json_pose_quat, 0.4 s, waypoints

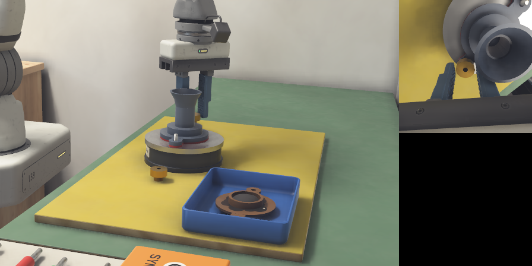R 517 -139 85, 0 -1 -100, -75 -66 0, 29. Camera 694 -1129 325, -16 95 -27, 98 18 4
{"arm": {"position": [0.517, -0.139, 0.085], "rotation": [0.001, 0.911, -0.413, 0.003], "gripper": 0.029}}

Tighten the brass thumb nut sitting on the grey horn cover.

{"arm": {"rotation": [0.002, 0.845, -0.535, 0.003], "gripper": 0.000}}
